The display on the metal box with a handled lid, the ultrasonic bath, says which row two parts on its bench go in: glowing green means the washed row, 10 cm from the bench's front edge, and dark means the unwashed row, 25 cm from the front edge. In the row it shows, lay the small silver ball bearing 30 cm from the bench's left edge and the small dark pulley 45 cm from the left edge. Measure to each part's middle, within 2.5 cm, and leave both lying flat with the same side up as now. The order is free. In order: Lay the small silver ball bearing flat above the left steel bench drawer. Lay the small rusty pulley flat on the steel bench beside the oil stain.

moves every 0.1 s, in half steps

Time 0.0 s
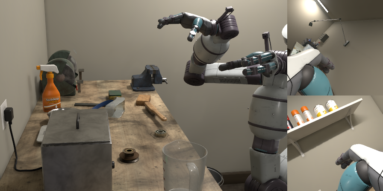C517 R533537603436529428423465554119t521486652i530630654m506630655e573605714 L567553499404513475478523595119t521513652i530370654m506370654e609666521

hold
Ri499500500m500498500
Ri497500500m500476498
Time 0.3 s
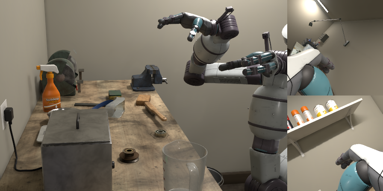C517 R533537603436529428423465554119t521486652i529630654m506628654e573605714 L567553499404513475479523595119t521513652i530370654m506370654e609666521

Ri494500500m501446482
Ri493500499m502434454
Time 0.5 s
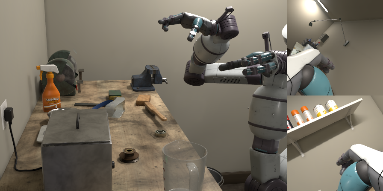C517 R533537603436529428423465554101t521486652i525629653m506587644e573605714 L567553499404513475479523595119t521513652i530370654m506370654e609666521

Rm502453449
Rm502481464
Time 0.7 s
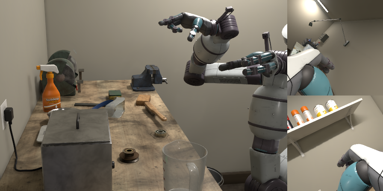C517 R533537603436529428423465554086t521486652i522626654m507559612e573605714 L567553499404513475479523595119t521513652i530370654m506370654e609666521

Rm501495486
Rm500498492
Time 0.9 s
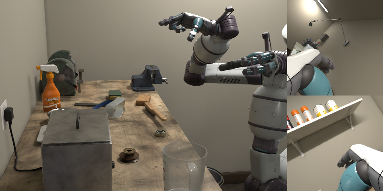C517 R533537603436529428423465554083t521486652i522626654m508555599e573605714 L567553499404513475479523595119t521513652i530370654m506370654e609666521

Ri499499500m500500494
R498506498502500498500t500503501i499496500 L501500494
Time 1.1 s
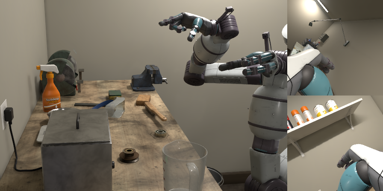C517 R533537603436529429423465554082t521486652i521623655m508554593e573605714 L567553499404513475479523595119t521513652i530370654m506370654e609666521

R498516498505500495500t500507501i500494500 L502500486
R495534493508500489500t500510501i500494499 L504500470
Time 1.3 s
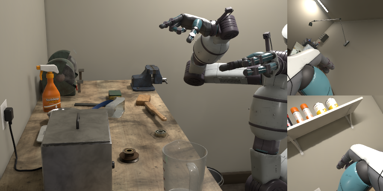C517 R533539603437531429423466554077t522490653i521619656m508555593e573606714 L567553498404513475479523595119t521513652i530370654m506370654e610667520

R493554489514498484500t500511501i500493499e500504498 L507500452
R490572482519498478500t500510500i500492499e499502496 L508500443
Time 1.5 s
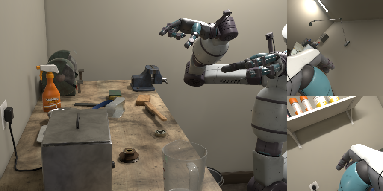C517 R532547601440541431420468551065t522498654i521613655m508555593e573606714 L568553491404513475479523595119t521514652i530370654m506370654e611667518

R488582482522500475500t500510500i500491500e497502494 L511500439
R487588480524500473500t500511500i500490500e494506487 L507500450
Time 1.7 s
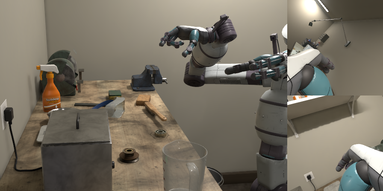C517 R531554600443549433418471549058t522503653i521608655m508555593e572607713 L569553486404513475479523595119t521514652i530370654m506370654e613667515

R487588480524498473500t500511500i500495500e494506485 L505500466
R486590482524498473500t500510500i500495500e494506485 L502500484
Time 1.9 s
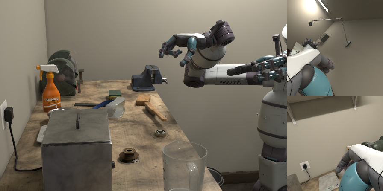C517 R530567597451562439414476545046t522512654i521603655m508555593e572608712 L569553482404513476479523595119t521514652i530370654m506370654e614668513

R486590482524498473500t500501500e493508481
R487590480524498473500t500509499i501486499m500499497e491510475 L500500500
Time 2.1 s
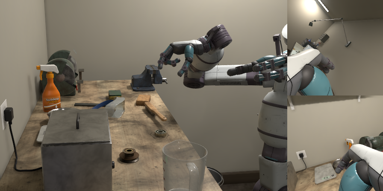C517 R529575596456569443412480543043t522514654i521601655m508555593e571609710 L569553482404513475479523595119t521514652i530370654m506370654e614668513

R487590478524500473500t500501500i500498500m500499500e490510472
R487590480524500473500t500504500i500497500m500500501e492486485
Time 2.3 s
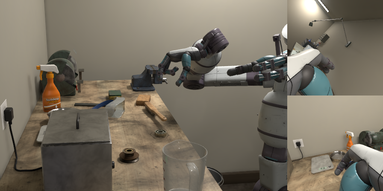C517 R528588593466580451410486541037t522517653i522595654m508554592e570610707 L569553482404513475479523595119t521514652i530370654m506370654e614668513

R487592478524498473500t500499500i500505500e494454499
R485588480524498473500i500503500e494446501
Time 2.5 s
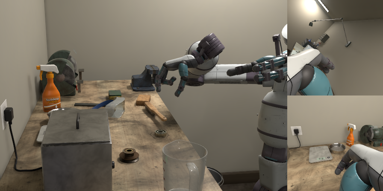C517 R526598591474587458409492540038t522518653i522597654m508554593e569606706 L569553482404513475479523595119t521514652i530370654m506370654e614668513

R485590480522498473500e492452487
R485592478517500478500e492484483
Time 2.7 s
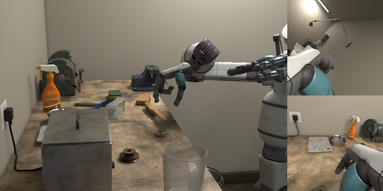C517 R525608589483592465408498539039t522517653i522599655m508554593e569601705 L569553482404513475478523595119t521514652i530370654m506370654e614668513

R483594479510500487500e496518485
R484590482505500495500
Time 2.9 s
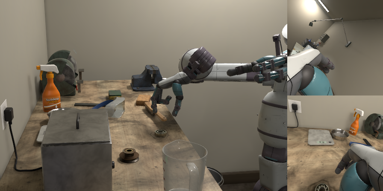C517 R523618587486594468408500539039t522517653i522599655m508554593e568602703 L569553482404513475479523595119t521514652i530370654m506370654e614668513

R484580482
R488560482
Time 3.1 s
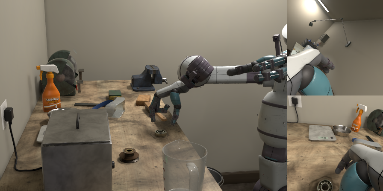C517 R522625586487594469408500539039t522517653i522599655m508554593e568607702 L569553482404513475479523595119t521514652i530370654m506370654e614668513

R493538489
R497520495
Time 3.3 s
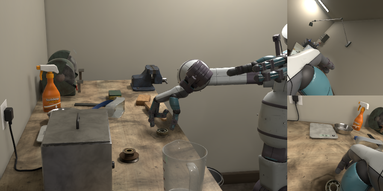C517 R521630584487594469408500539039t522517653i522599655m508554593e568610701 L569553482404513475479523595119t521514652i530370654m506370654e614668513

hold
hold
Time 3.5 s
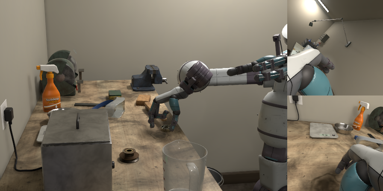C517 R521630584487594469408500539039t522517653i522599655m508554593e568610701 L569553482404513475479523595119t521514652i530370654m506370654e614668513

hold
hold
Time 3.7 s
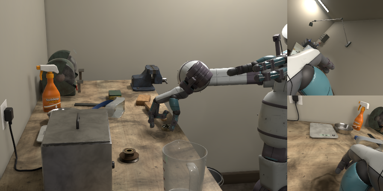C517 R521630584487594469408500539039t522517653i522599655m508554593e568610701 L569553482404513475479523595119t521514652i530370654m506370654e614668513

hold
R502496502508488501500e501486510
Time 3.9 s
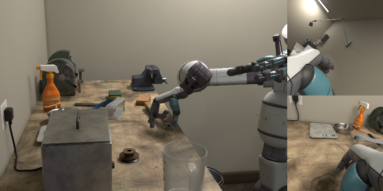C517 R521630584487594469408500538039t522517653i522599655m508554593e568610701 L569553482404513475479523595119t521514652i530370654m506370654e614668513

R505494505514476504500
R507492507518472504500
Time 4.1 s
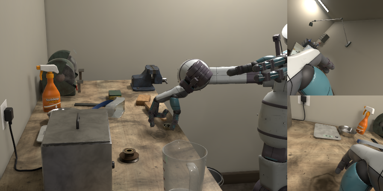C517 R522630585488596474404496528039t522517653i522599655m508554593e568608703 L569553482404513475479523595119t521514652i530370654m506370654e614668513

R509494507520470505500
R507494507520470505500e503474519
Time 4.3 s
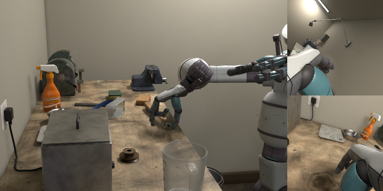C517 R523629586489597478402493520039t522517653i522599655m508554593e569606704 L569553482404513475479523595119t521514652i530370654m506370654e614668513

R507494509518470504500e505474521 L500500500
R509494509518470504500
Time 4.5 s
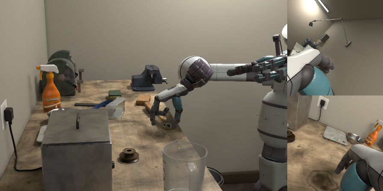C517 R523628587489598485401490505039t522517653i522599655m508554593e569603706 L569553482404513475479523595119t521514652i530370654m506370654e614668513

R511494510520470505500
R509496509520470503500
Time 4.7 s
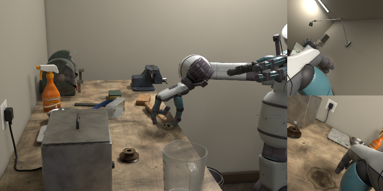C517 R525628589488599491401488493039t522517653i522599655m508554593e570601708 L569553482404513475479523595119t521514652i530370654m506370654e614668513

R509498507520468503500
R509498507520468505500
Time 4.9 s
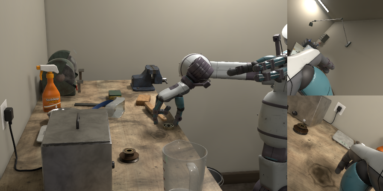C517 R525628589488599496402488483039t522517653i522599655m508554593e570599710 L569553482404513475479523595119t521514652i530370654m506370654e614668513

R511498508518470504500e506480515
R511498510518470504500e507478519
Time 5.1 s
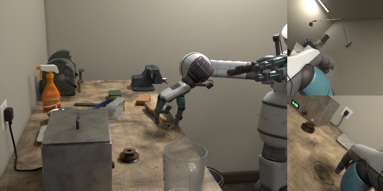C517 R527627591486599503406487469039t522517653i522599655m508554593e571597711 L569553482404513475479523595119t521514652i530370654m506370654e614668513

R511500510518470504500
R511500510520470505500
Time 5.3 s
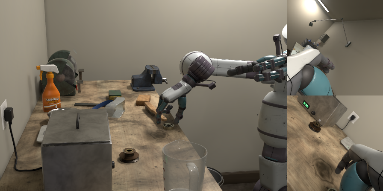C517 R527627592484598507409488460039t522517653i522599655m508554593e571595713 L569553482404513475479523595119t521514652i530370654m506370654e614668513

R511500510520470503500
R509502509520470503500
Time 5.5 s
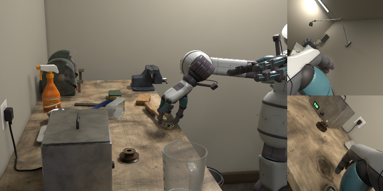C517 R529627593481597512415490449039t522517653i522599655m508554593e572594714 L569553482404513475479523595119t521514652i530370654m506370654e614668513

R509502509520470505500
R511502510518470504500
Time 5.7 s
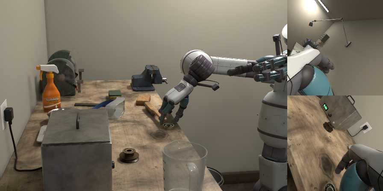C517 R530628594476596518423493437039t522517653i522599655m508554593e572593715 L569553482404513475479523595119t521514652i530370654m506370654e614668513

R511502510518470504500
R511504510518472504500e506486513
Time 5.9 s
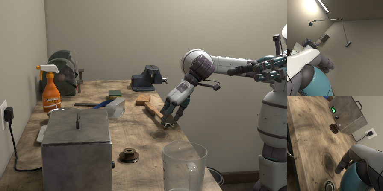C517 R531628596472594521431496428039t522517653i522599655m508554593e573592717 L569553482404513475479523595119t521514652i530370654m506370654e614668513

R511504508516474502500e505486509
R505502505510484501500e503488505
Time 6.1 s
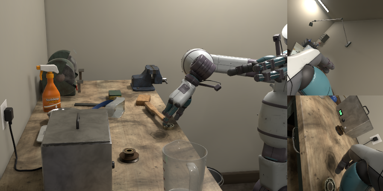C517 R532628596469592524437500422039t522517653i522599655m508554593e574590718 L569553482404513475479523595119t521514652i530370654m506370654e614668513

hold
R500500500
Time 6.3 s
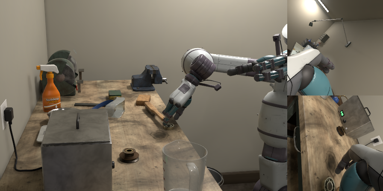C517 R531628597469592524438500422039t522517653i522599655m508554593e574589718 L569553482404513475479523595119t521514652i530370654m506370654e614668513

hold
hold
hold
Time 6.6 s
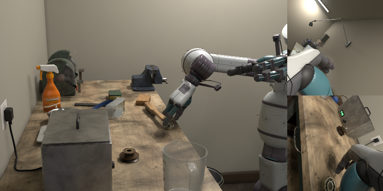C517 R532628597469592524438500422039t522517653i522599655m508554593e574590718 L569553482404513475479523595119t521514652i530370654m506370654e614668513

R500502500
R498506502
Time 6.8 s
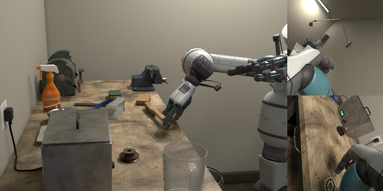C517 R532628597469592524438500422039t522517653i522599655m508554593e574590718 L569553482404513475479523595119t521514652i530370654m506370654e614668513

R497510504
R495510503
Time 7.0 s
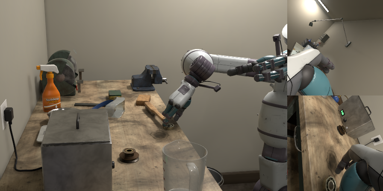C517 R531630597469592524438500422039t522517653i522599655m508554593e574590718 L569553482404513475479523595119t521514652i530370654m506370654e614668513

R498510502
R498510502
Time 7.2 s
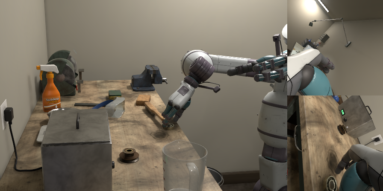C517 R531631597469592524438500422039t522517653i522599655m508554593e574591719 L569553482404513475479523595119t521514652i530370654m506370654e614668513

R498512502t500501500i500499500
R498512502t500505500i500496500m500500499
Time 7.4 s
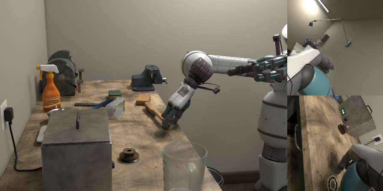C517 R531632597469592524438500422038t522518653i522598655m508554593e574592719 L569553482404513475479523595119t521514652i530370654m506370654e614668513

R498512502t500502500i500499500m500499500
R500512500t500503500i500497500m500499500
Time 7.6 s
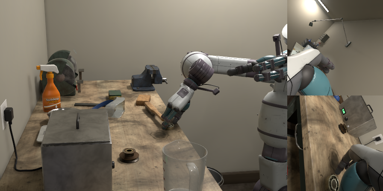C517 R530633598469592524438500422035t522520653i522597655m508554593e574592719 L569553482404513475479523595119t521514652i530370654m506370654e614668513

R500512500t500499500i499500500m500500501
R500512500
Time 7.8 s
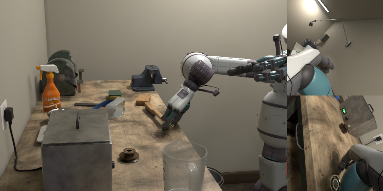C517 R530634597469592524438500422034t521520653i521596655m508554593e574593719 L569553482404513475479523595119t521514652i530370654m506370654e614668513

R500500500i500501500
hold
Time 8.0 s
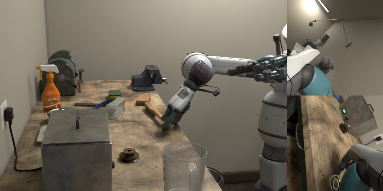C517 R530634598469592524438500422035t521520653i521597655m508554593e574593719 L569553482404513475479523595119t521514652i530370654m506370654e615668513

hold
hold
hold
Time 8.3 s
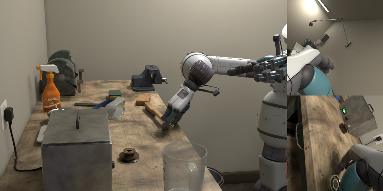C517 R530634598469592524438500422036t521519653i521597655m508554593e574593719 L569553482404513475479523595119t521514652i530370654m506370654e614668513

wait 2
R500502502
Rt500502500i500498500
R500504500t500505500i500495500
hold
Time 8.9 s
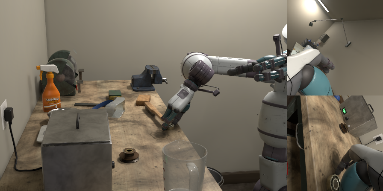C517 R530634598469592524438500422033t521521653i521595655m508554593e574593719 L569553482404513475479523595119t521514652i530370654m506370654e614668513

Rt500505500i500495500
Rt501504500i501495500
Rt501504500i501495500
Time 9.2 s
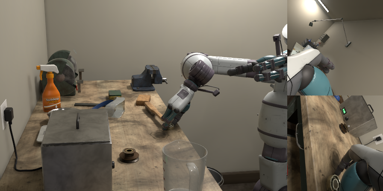C517 R530634597469592524438499422028t521525653i522592655m508554593e574594719 L569553482404513475479523595119t521514652i530370654m506370654e615668513

Rt501504500i501495500
Rt501504500i501495500
Rt501504500i501494500
Rt501500500i500498500
Rt501505499i501493499m500500498
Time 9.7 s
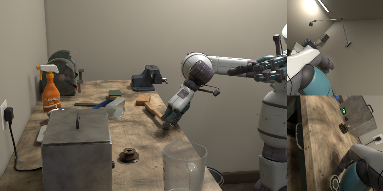C517 R530634597469592524438499422025t521527653i522591655m508554593e574594719 L569553482404513475479523595119t521514652i530370654m506370654e615668513

Rt501511498i501488498m500499496
Rt501514497i502485497
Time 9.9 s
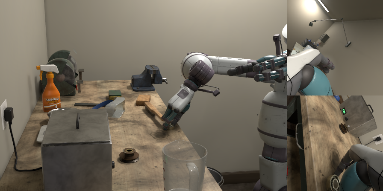C517 R530634597469592524438499422023t521528653i522590655m508554590e574594719 L569553482404513475479523595119t521514652i530370654m506370654e615668513

Rm500500496
Rt501514497i502484497m500500496
